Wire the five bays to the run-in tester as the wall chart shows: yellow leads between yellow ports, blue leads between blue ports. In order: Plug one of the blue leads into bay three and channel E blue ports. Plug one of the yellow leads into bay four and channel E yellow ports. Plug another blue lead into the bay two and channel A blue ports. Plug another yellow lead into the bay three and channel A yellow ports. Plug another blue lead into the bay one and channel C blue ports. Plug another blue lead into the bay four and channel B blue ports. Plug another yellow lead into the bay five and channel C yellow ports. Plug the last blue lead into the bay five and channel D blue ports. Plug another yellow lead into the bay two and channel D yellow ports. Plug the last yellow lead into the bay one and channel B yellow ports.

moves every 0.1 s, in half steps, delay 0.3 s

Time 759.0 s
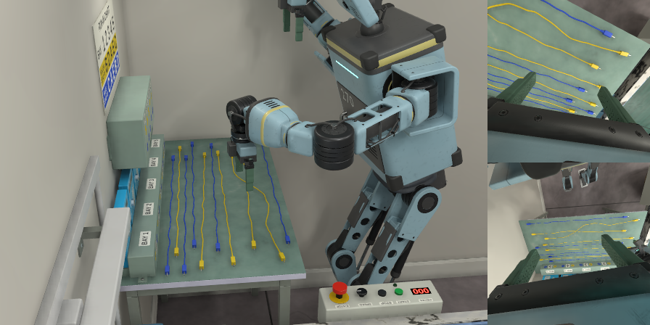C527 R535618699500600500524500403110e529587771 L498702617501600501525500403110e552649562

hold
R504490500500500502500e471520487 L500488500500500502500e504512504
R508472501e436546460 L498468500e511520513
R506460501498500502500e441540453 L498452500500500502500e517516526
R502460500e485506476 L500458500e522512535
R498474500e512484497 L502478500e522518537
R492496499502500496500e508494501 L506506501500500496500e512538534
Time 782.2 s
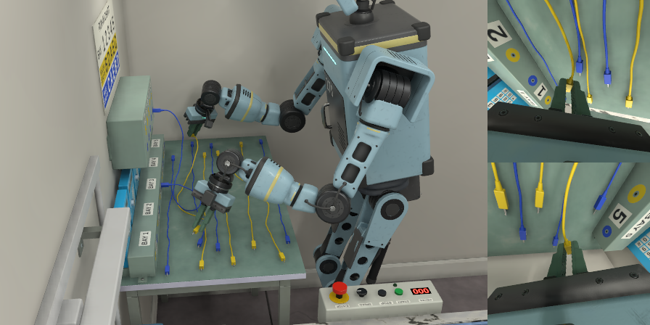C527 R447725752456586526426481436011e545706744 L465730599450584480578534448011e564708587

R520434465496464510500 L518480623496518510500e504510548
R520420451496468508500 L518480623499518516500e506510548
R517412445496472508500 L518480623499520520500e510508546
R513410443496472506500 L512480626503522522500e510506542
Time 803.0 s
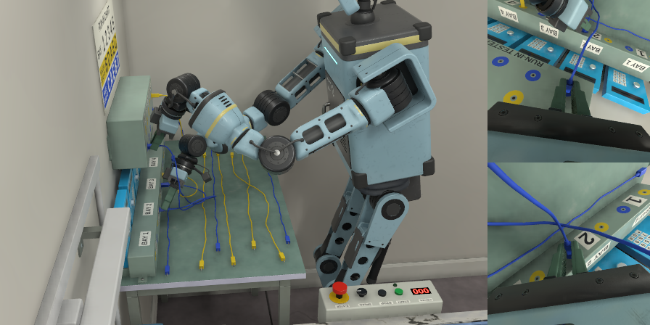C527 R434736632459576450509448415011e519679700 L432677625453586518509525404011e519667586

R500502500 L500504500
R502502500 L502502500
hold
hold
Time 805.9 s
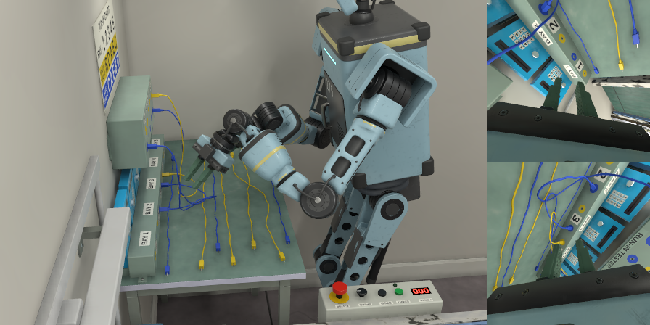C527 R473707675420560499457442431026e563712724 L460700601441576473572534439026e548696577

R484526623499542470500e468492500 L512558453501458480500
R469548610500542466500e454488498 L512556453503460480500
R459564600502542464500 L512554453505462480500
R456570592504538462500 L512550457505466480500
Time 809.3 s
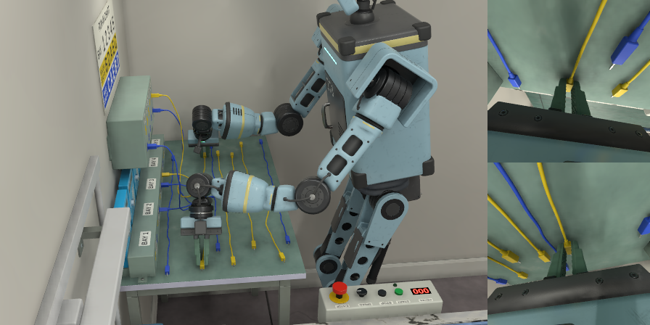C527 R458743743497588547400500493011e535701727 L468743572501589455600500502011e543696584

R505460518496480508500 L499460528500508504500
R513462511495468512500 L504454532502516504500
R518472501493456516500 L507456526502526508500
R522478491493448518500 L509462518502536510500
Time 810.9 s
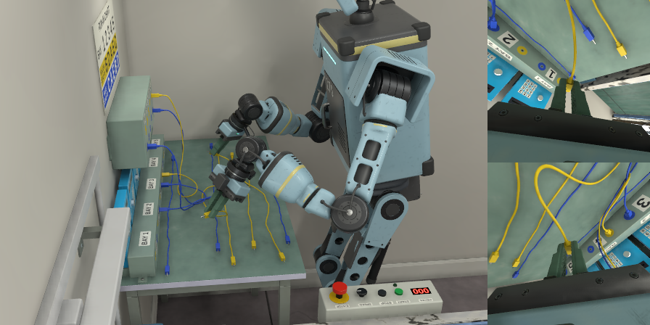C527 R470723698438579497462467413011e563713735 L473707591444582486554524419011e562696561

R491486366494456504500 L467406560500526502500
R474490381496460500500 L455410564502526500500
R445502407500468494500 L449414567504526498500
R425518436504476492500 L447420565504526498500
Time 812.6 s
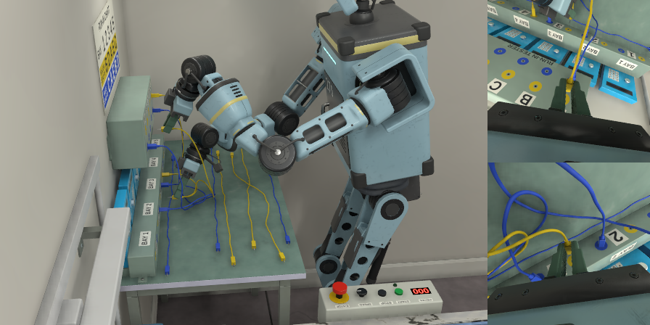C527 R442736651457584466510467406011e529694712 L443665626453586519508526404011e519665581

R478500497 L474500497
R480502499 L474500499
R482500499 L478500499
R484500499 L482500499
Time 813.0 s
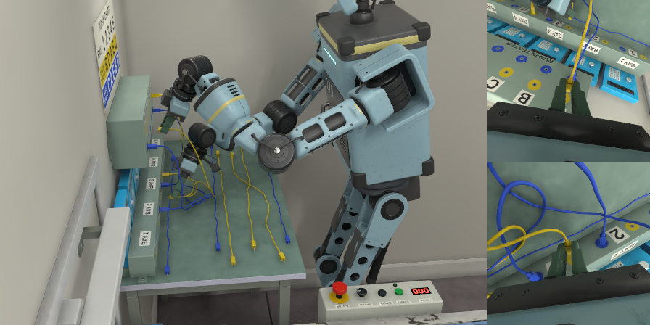C527 R438736651457584466510467406011e526692711 L439665625453586519508526404011e518663582

R486500499 L486500499
R490500498 L488500499
hold
hold
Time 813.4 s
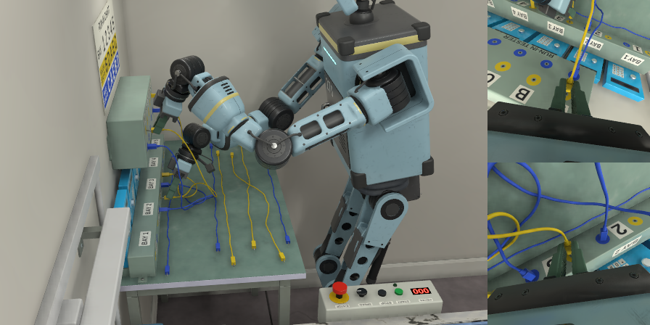C527 R435736650457584466510467406011e524689710 L435665625453586519508526404011e516661584

hold
R496502500
hold
hold
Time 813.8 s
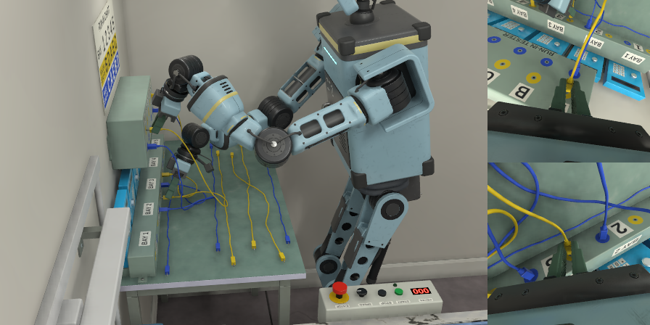C527 R435736650457584466510467406011e523688709 L434665625452586519508526404011e516660584

hold
R488502499 L488504499
R482502499 L482504499
R480502499 L478504499
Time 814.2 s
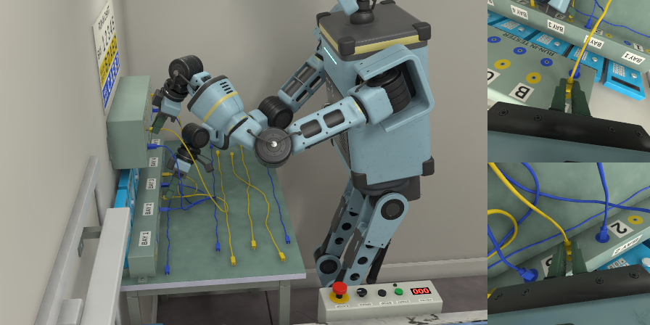C527 R435736650457584466510467406011e523688709 L434665625452586519508526404011e516660584

R478502499 L478504499
hold
L482504499
R488502499
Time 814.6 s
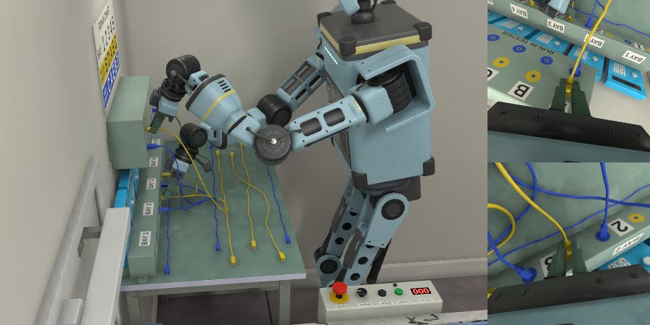C527 R433736650458584466510467406011e521685708 L433664625454587519509525404011e515659585

hold
hold
R494502500 L496504500
R500502500 L500504500
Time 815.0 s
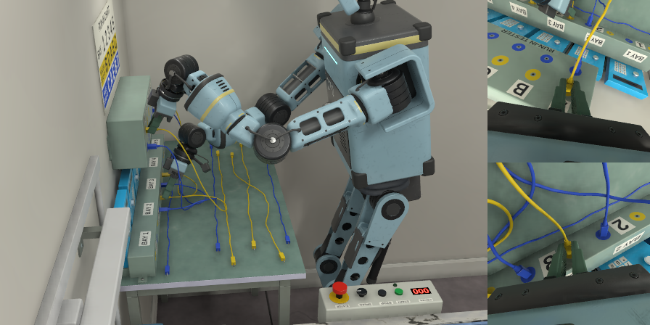C527 R432736650458584466510467406011e521685708 L432665625453586519508525404011e515659585

R502502500 L502504500
hold
hold
hold
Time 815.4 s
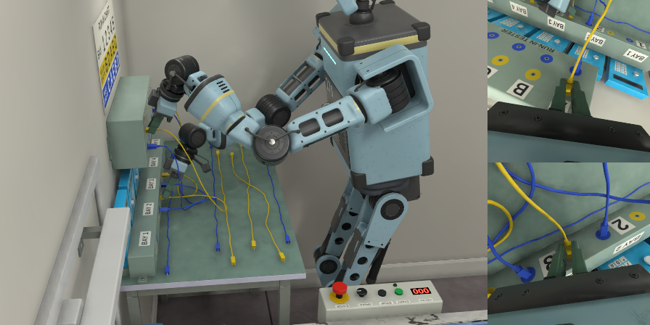C527 R432736650457584466510467406011e522686708 L432665625452586519508526404011e515659585

hold
R502502500500500500515 L502504500498500498515
hold
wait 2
R504494504 L504494502
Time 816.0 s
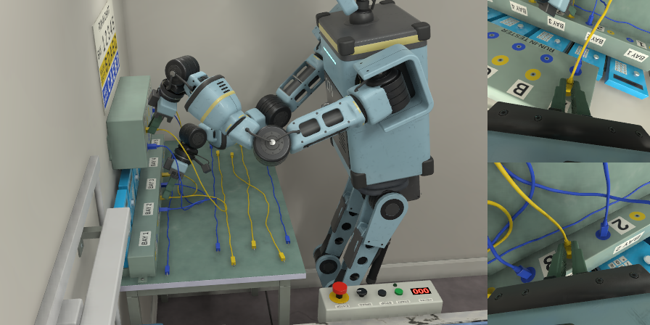C527 R433736650457583466510467406021e522687709 L432665625452586518508525404023e516660585

R512488507 L510490500502500500500
R528472509500504500500 L526484495504496504500
R551454510500512502500 L543480486504492506500
R569440509502522506500 L561484477508486510500
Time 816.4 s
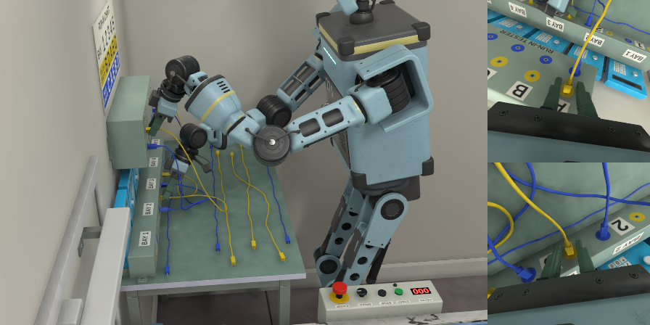C527 R433735651457583466510467406026e523688710 L433664625453586518508525404026e516659584

R584430508502532508500e560548507 L574496466513478513500
R595430513500538508500e566544501 L574518458515472517500
R603440523500540508500e572542494 L556544453515466517500
R598452537500542508500e570538497 L538568452513462517500
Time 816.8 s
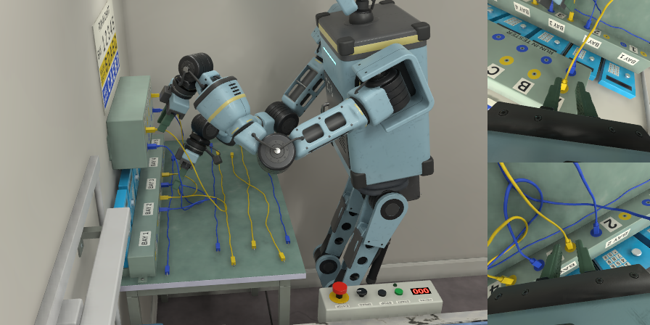C527 R445724652450582472500468405026e534698713 L443661621446582519515531406026e522668577

R579464560498542506500 L522586453509460516500
R552472588498542502500 L512590453507458512500
R528484613498544500500 L510588455502454508500
R510494628498544498500e524514539 L510586457500452502500
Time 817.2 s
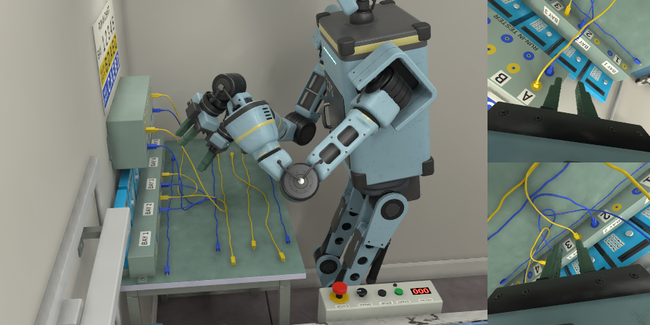C527 R467712659439578488475466409026e549707713 L455672611432572510533543416026e539685569

R505496634500544496500e516510541 L512582459500452496500
R498498632500542494500e508506534 L510578459498452492500
R490506625500542492500e497504526 L506576460497454488500
R469518610500542490500e479496515 L498572458499454484500
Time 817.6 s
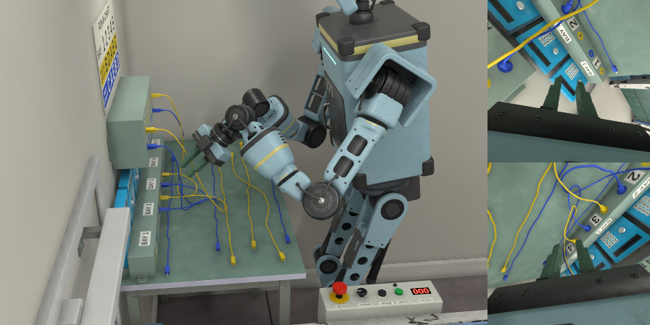C527 R472708683438578506448464423026e555710721 L457691601429570487558547434026e550695572

R438532585499542488500e456484500 L488562453503454484500
R415546570501542486500e437474491 L479560449503456482500
R409554563501540484500e427464488 L475562447505458478500
R411554556501538484500e421458490 L473558447505460478500
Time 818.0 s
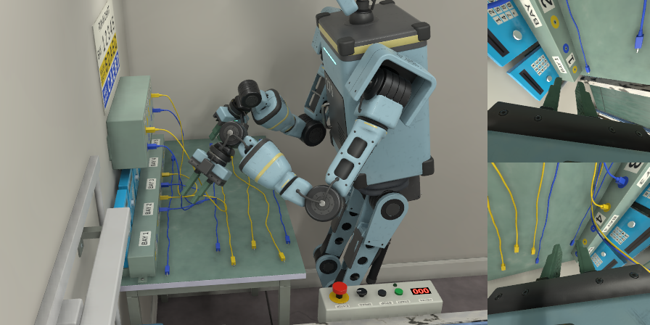C527 R468710709447582523424467443026e551709724 L457707592445576464582540459026e548697579

R418546550501534486500 L476548453505464482500
R426544546503530486500 L480548459505470482500
R434536539503526488500 L480538463505474484500
R442532533504524490500 L482534467505478486500
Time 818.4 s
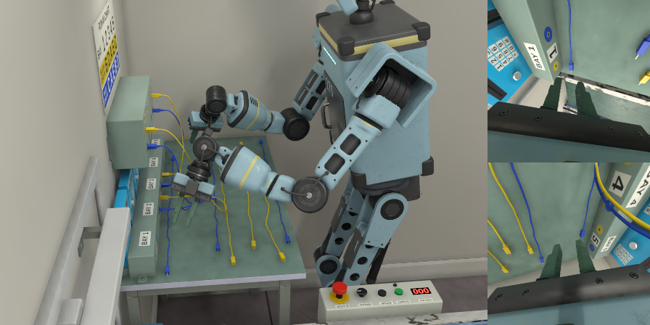C527 R448721722467587537408478469026e534700722 L452720580472584453596526488026e538692585

R455526526502518492500 L487528475506482490500
R467518520502512496500 L491520482504488492500
R481510511502508498500 L498512490502494496500
L500504496
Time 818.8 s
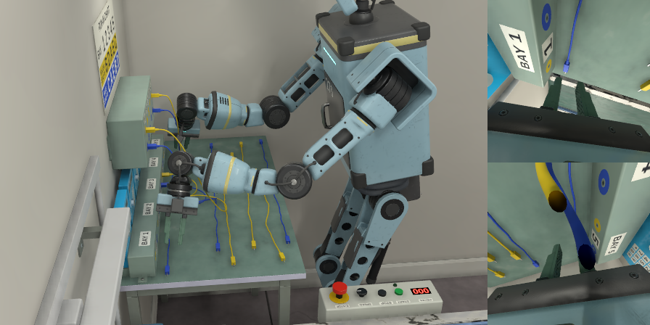C527 R435729731483588544402487488026e518686721 L448729572491588453599514508026e528683590

hold
R500500500
hold
R496510504500498500500 L496508496
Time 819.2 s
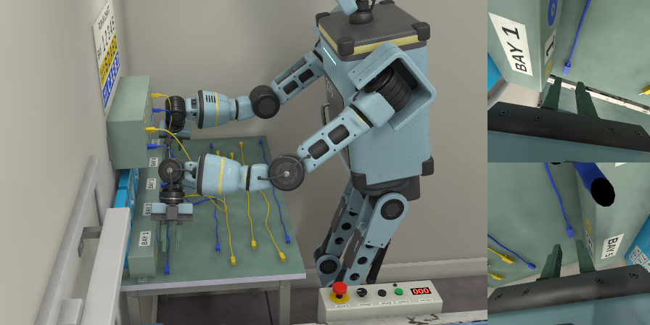C527 R432731733487588546401489493026e515682720 L447731571496589454599512513026e526681590

R492522508500496500500 L492522492500502500500
R489534513500496500500 L487534489502504500500
R485540515500496500500 L487542487502504500500
R489538513 L489538489500504500500
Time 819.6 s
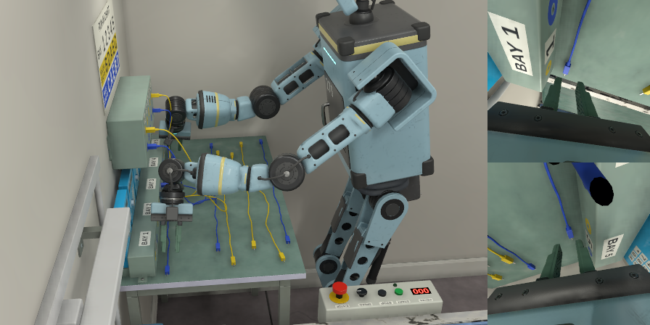C527 R431732734487588546401489492026e514681721 L446732570495589454599512513026e525680591

R496532508 L496530494
R500524504 L500522496
R500516502 L500514496
L500508498
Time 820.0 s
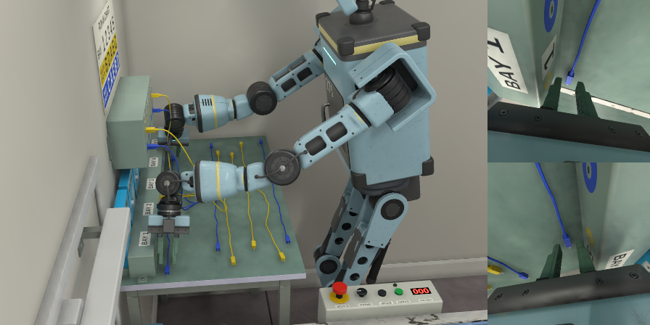C527 R429741737486588545401489490026e511678722 L444740567495589454599511510026e523677593

R498504500
hold
hold
R498504500500500500474 L500502500500500500475
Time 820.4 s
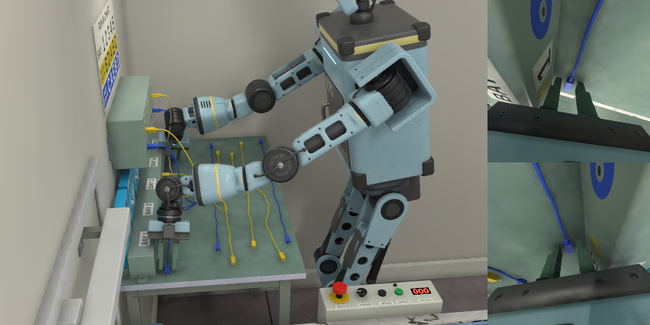C527 R429743737486588545401489490026e511676722 L444743567494589454599512510025e522676593

hold
hold
L498502500
R498500504 L498500504
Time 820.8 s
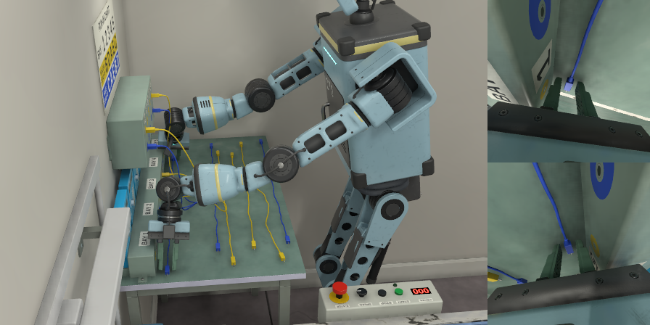C527 R429743737486588545401490490012e510676722 L444743567494589454599512510013e522677593

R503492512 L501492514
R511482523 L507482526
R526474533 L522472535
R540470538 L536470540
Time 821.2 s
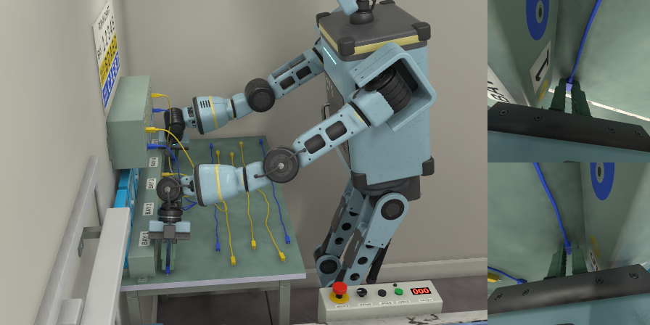C527 R429743738486588545401490490011e511678723 L444743567494589454599511510011e523678593

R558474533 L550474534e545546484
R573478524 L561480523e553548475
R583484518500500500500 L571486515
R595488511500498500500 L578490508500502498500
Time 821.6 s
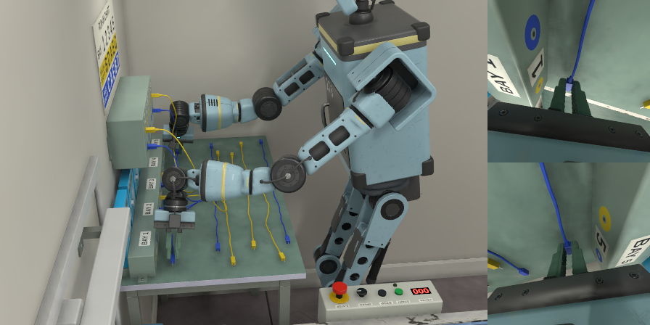C527 R435737744485588545401489489011e522691728 L450737575493589454599512509012e531687591

R606486507500496502500e595558521 L584488502498506498500
R612486501500492506500e607554525 L588490500498510498500
R616488496500486508500e619550526 L584492498498516498500
R611478487499478512500 L570494497496524496500
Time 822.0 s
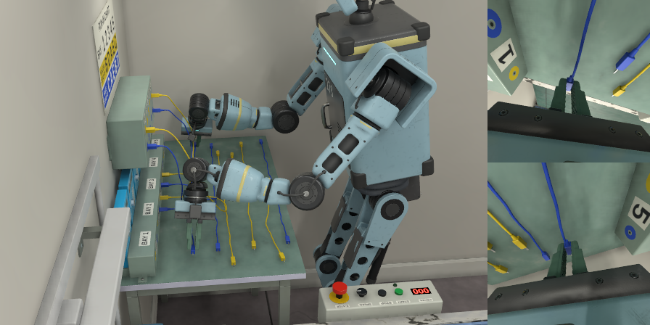C527 R454733747483588545402488488011e541705732 L466734578493589455599512507011e546698585

R597462469499468518500 L552492497494532492500
R567444445499460520500 L524486503494538492500
R534434420499454518500e545504512 L497488512496542492500
R503430402497454514500e498500500 L475488519496542492500
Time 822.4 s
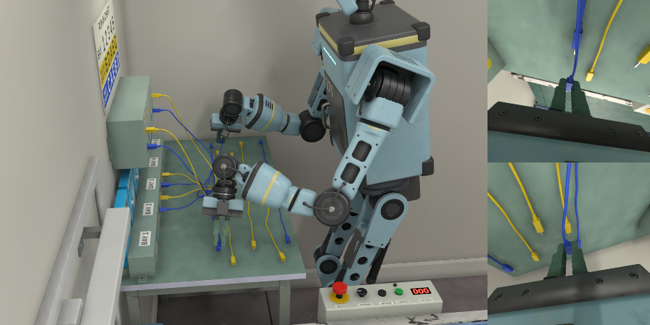C527 R479728745469586540406479474011e567713737 L483732578487588454599510492011e560703577

R483430391496452510500e463496484 L461488524496542492500
R472430383496452508500e443494471 L457490526496544492500
R472430383498454506500e432490463 L455490526496544494500
R472432385498454506500e426484458 L455494524494542494500
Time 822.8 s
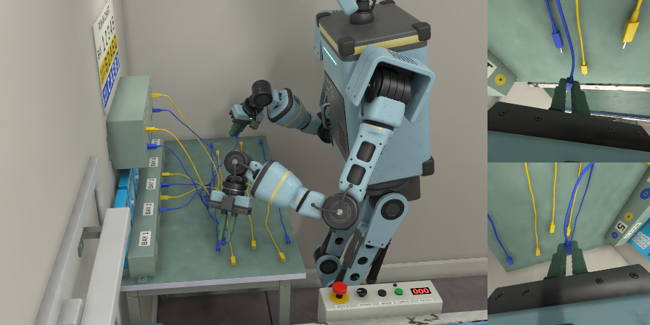C527 R485714726448582525423467445011e569714737 L481728582478587456592504461011e559701573

R466432388500454504500e422476454 L453498522494542494500
R460436388502456502500e415468448 L453504520496544492500
R451438388504458502500 L453506518496544492500
R447446392506458500500 L455512516494544492500
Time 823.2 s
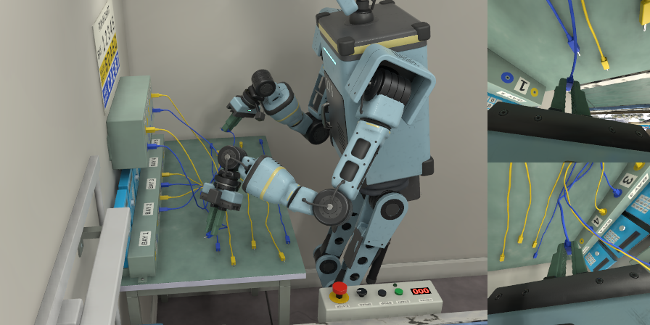C527 R479699701439579504449464422011e553710728 L471727587468586461574497433011e553697572

R445444395506458498500 L451508516494542494500
R435450407506460496500 L455510516496540494500
R418464428508462494500 L463514514496538494500
R408478452508466494500 L468518508496534496500
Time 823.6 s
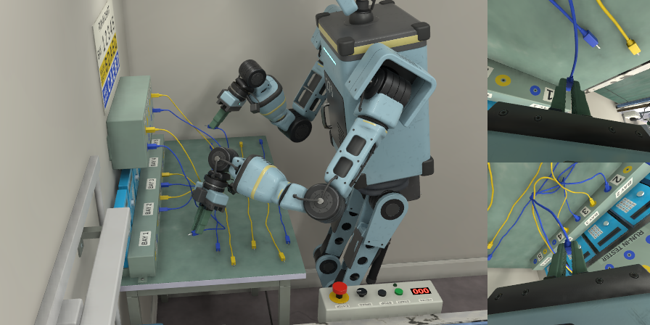C527 R468686677441580488476468408011e534699715 L461729591461587469548490413011e547693571

R407488473506470492500 L470520503496530496500
R421494484504476494500 L476518501496526496500
R441496491502484496500 L482514501498520498500e492488494
R466498496502490498500 L490508500498510500500
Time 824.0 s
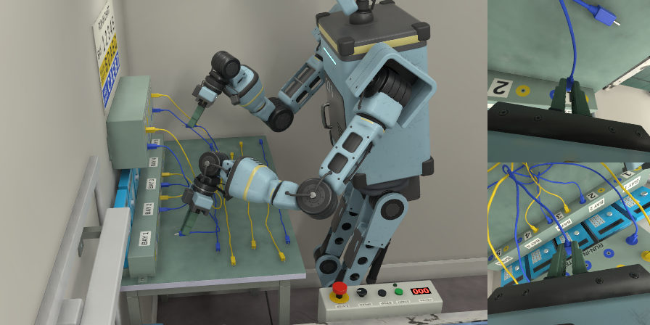C527 R450679663450584478500475403011e519684709 L452732594457587477522485404011e544690571

L496500500500504500500
R498502502
hold
hold
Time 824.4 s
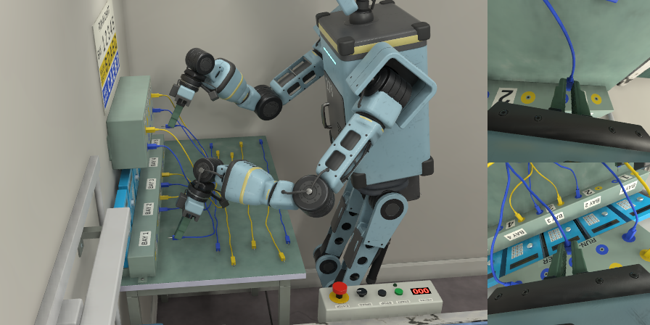C527 R439678661456586475510477403011e514677709 L449735594456587480510483402011e542689570

hold
hold
hold
R488500499 L490502500
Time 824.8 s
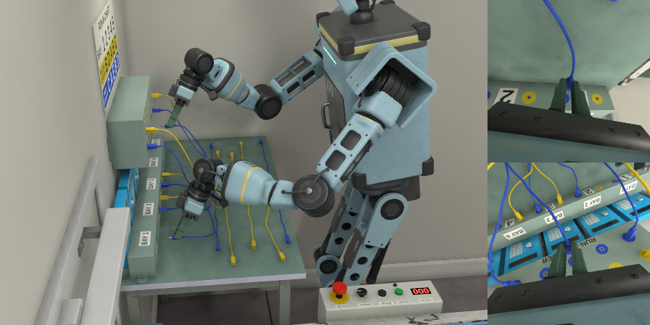C527 R439678661456586475510477403011e514677709 L449735594456588481509483402011e542689570

R478500497 L480502501
R474500497 L474500499
R474500497 L476498497
R478498499 L478498499
R480498499 L482500499
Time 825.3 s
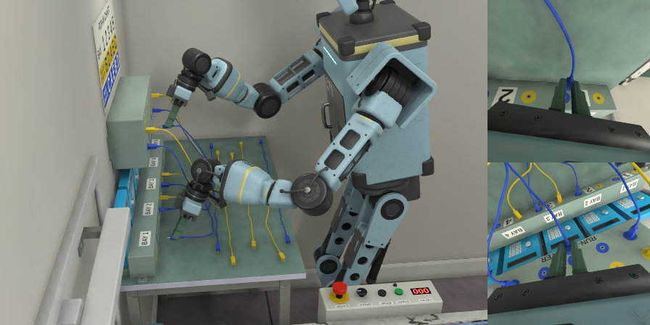C527 R436678661456586475510477403011e513674709 L446735594456588481509483402011e540688572

R484500499 L484500499
R488500499 L488500499
R490500500
hold
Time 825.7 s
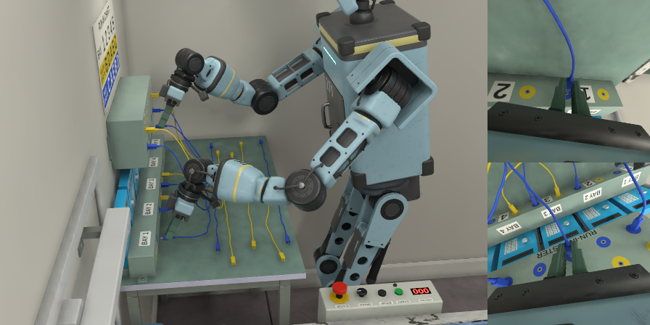C527 R431678660456586475510477403011e511671708 L441735593456588481509483402011e537686575

L496502500
hold
hold
R490500500 L490502498
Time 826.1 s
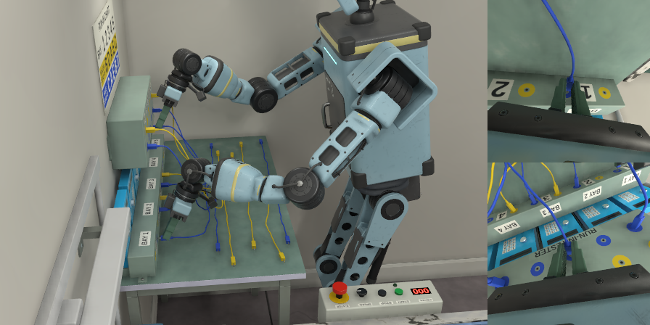C527 R430678660456586475510477403011e510670708 L441735593456588481509483402011e536686575

R482500499 L484502499
R478500499 L480502499
R478500499 L480502499
R478500499 L480502499
hold
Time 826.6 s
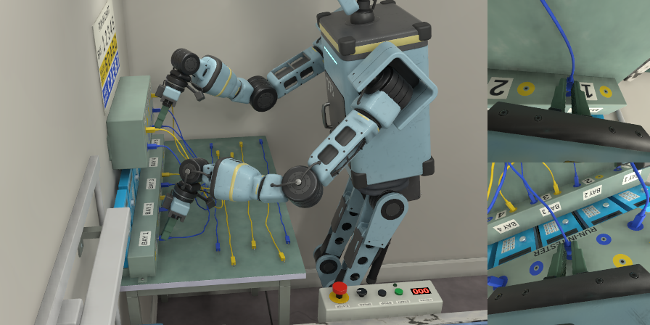C527 R429678660457587475510477403011e510669708 L439734593457588481510483402011e535685576

hold
hold
hold
R494500500 L496502500
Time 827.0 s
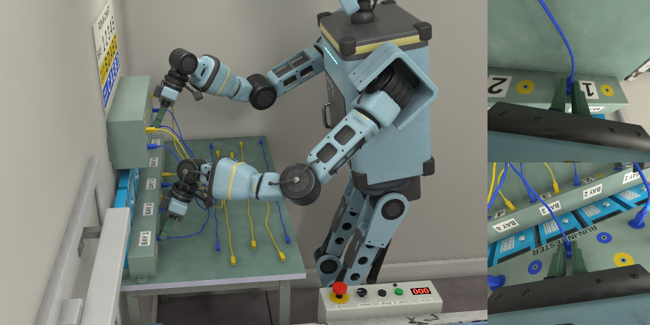C527 R428678660457587475510477403011e509668707 L438734593457588481509483402011e534684577

R500500502 L502502500
R502500502 L504502502
hold
hold
R500500502500500500515 L502502502500500500515
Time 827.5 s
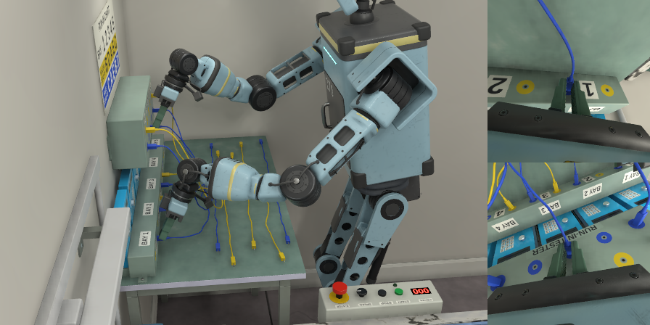C527 R428678660456586475510477403011e510669708 L438734593456588481509483402011e535685576

hold
hold
hold
R506494502 L504496500
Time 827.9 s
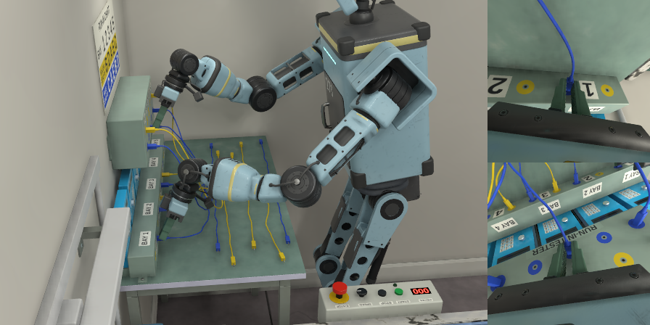C527 R428678660456586474510477403022e510669708 L438735593456588481509483402021e535685576

R516486505500502500500 L512488501500498502500
R539482510500508502500 L522478503502492506500
R567484517498516506500 L530470505504484510500
R591490524496524510500 L534466504507474516500
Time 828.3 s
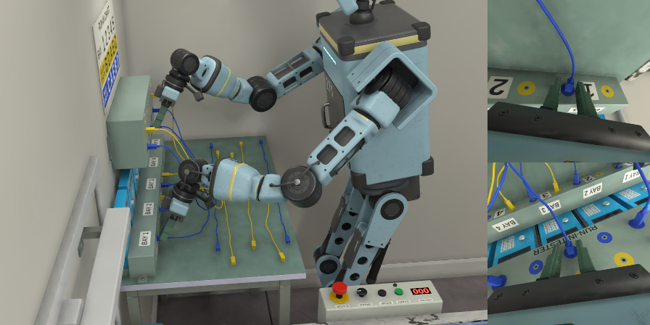C527 R429677661456586475510477403026e510670708 L439734594455587481510483402026e536686575

R606498529497532512500 L532466502509464520500
R594510547495538512500e555574523 L530468501511458523500
R564524575494542510500 L530468501511456523500e524522503
R535538602496542506500 L532476502509456522500e520520509
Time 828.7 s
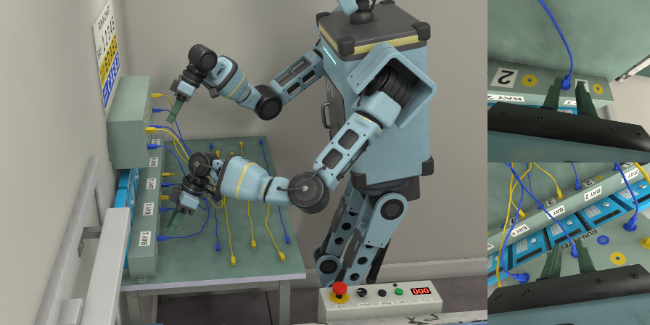C527 R445674665447582480498475403026e520684710 L446728594451584477526489404026e542690572

R518542619498542504500 L532484502509456518500
R510548626498544500500 L536500502511454513500
R508548626500544498500 L538512502512452509500
R508546628500544498500 L540518506512452507500
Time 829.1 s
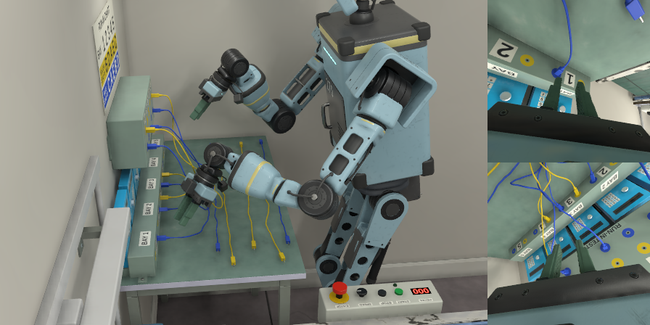C527 R458680682437577495471470409026e530697720 L453721594447578466557503418026e547695574

R508546628500544496500 L538518506510452508500
R510546626500544494500e528516549 L536518506510454506500
R510548624500544492500 L534516502512458503500
R508558616499544488500 L530514503512464501500
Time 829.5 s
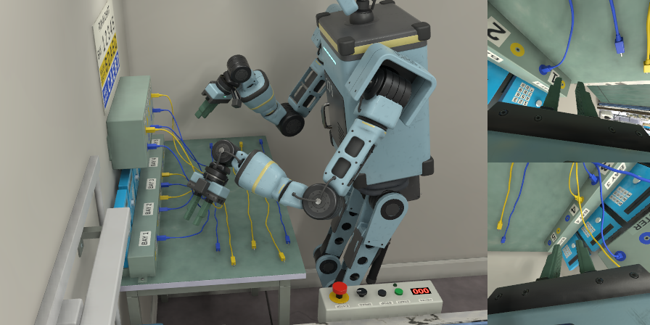C527 R460690710439578515443470424026e539703731 L461724595455578456582515444026e551700583

R507576602501546482500 L528514503510466500500e503506522
R506590588501546478500 L528514503510468498500
R506598576501546478500 L526512503512468499500
R505596566501542478500 L526514505512468499500
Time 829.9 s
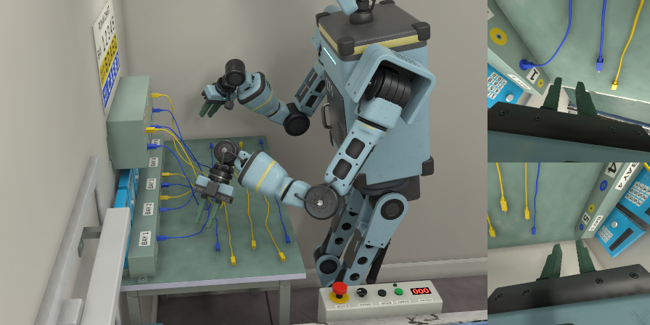C527 R462702737453582532419475447026e544706738 L469727596468581451594521473026e552703589

R505588558499538482500e490496504 L526512503510468500500
R504568544499530486500 L522510503508474500500
R503546530502520490500 L516508503506482500500
R501526516500510496500 L508502502504488500500
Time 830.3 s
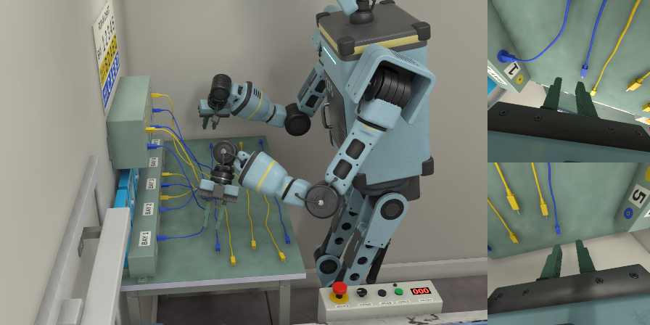C527 R463722753480588544403490477026e543705739 L474730597481586452598521499026e553704594

R500512506500504498500 L504502500
hold
L500500500
hold
